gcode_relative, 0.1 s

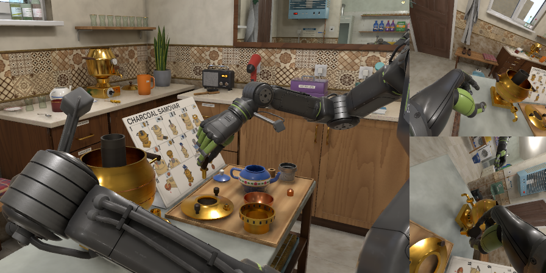R 529 -148 956, 51 0 -86, 24 96 14, 18, tips 15 24 124, 16 68 125, 6 46 62, -10 42 56, -22 42 51. L 590 295 1038, 7 -81 -58, -100 -9 0, 20, tips 15 -22 124, 15 -71 125, 6 -43 74, -10 -40 66, -21 -39 59. Base. Camera 250 688 1279, 30 -91 -28, -95 -32 0

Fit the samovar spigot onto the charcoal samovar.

T1 G91 G1 X6.8 Y22.4 Z2.3 A0.0 B0.1 C-0.2 S2.6
T2 G91 G1 X0.0 Y0.0 Z0.0 A0.0 B0.0 C0.0 S19.8
